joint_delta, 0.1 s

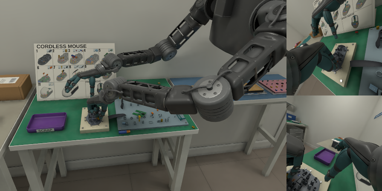R joints 28 19 -35 79 23 -28 27, 688 -89 100, 38 38 -85, 89 11 44, 96, tips 15 -12 123, 21 106 124, 4 106 125, -13 107 122. L joints 54 24 -76 74 54 -39 7, 608 15 41, 5 -4 -100, -71 70 -7, 0, tips 16 -37 125, 16 -57 126, 7 -43 69, -10 -41 61. Torso joints 423. Base. Camera 586 780 587, -19 -84 -50, -98 20 5

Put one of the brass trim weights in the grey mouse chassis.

R500500500500499500500500t500500500i500500500r500500500 L496501500507480505512501t501494498i501506498m500500500r500500500 B500500500
